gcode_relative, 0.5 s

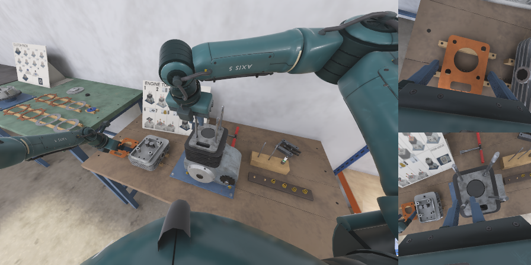R 450 -44 320, 37 -20 -91, -47 -88 0, 24. L 638 349 31, 45 -22 -87, -46 -89 0, 110. Base. Head -7 43. Camera 112 -11 583, 73 -9 -68, -13 -99 0

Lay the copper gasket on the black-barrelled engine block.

T1 G91 G1 X-0.2 Y-1.0 Z45.3
T2 G91 G1 X-0.2 Y-0.7 Z-4.0 A0.1 B0.1 C-0.1 S94.0
